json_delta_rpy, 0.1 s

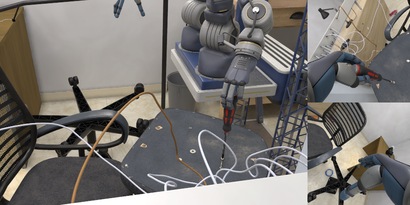R 521 7 951, 0 0 -100, 100 0 0, 81, tips 13 -10 103, 18 89 104, 3 90 105, -11 90 102. L 337 582 881, 3 4 -100, -62 -78 -5, 22, tips 13 -20 104, 21 -54 105, 6 -54 105, -8 -36 47. Camera 651 1224 1289, -16 -84 -51, -98 18 1

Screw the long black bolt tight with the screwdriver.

{"right": {"position": {"x": 0.0, "y": -0.1, "z": 0.0}}, "left": {"position": {"x": 1.0, "y": -0.7, "z": 0.0}, "rotation": {"roll": 0.0, "pitch": 0.0, "yaw": -11.8}, "grip": 0.09}}
